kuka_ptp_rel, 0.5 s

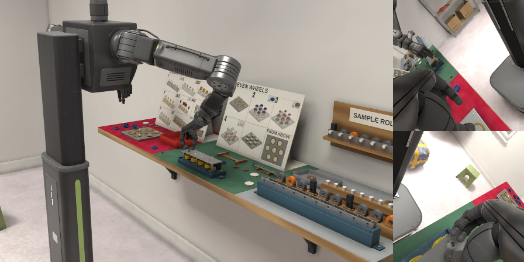R joints 72 52 -113 109 104 -40 -71, 346 -137 76, 1 -2 -100, -36 93 -3, 18, tips 13 24 104, 20 55 105, 5 55 105, -9 35 54, -18 33 49. L joints 88 94 -112 113 121 -65 -94, 313 357 181, 0 0 -100, 14 99 0, 18, tips 13 -18 104, 13 -61 106, 6 -37 62, -8 -34 55, -18 -33 50. Torso joints 825. Base. Camera -703 -1614 640, 57 78 -27, 81 -59 1

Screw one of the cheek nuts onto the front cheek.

R: PTP_REL {A1 6.71, A2 -18.17, A3 -7.57, A4 -8.73, A5 -0.37, A6 -25.01, A7 -38.41}
R: SET_ring({ring_x 0.0, ring_y -1.0, ring_z 0.8})
R: SET_little({little_x -0.3, little_y -0.1, little_z 0.9})
L: PTP_REL {A1 0.01, A2 0.09, A3 0.00, A4 0.07, A5 -0.03, A6 0.00, A7 -0.02}
L: GRIP(17.8)
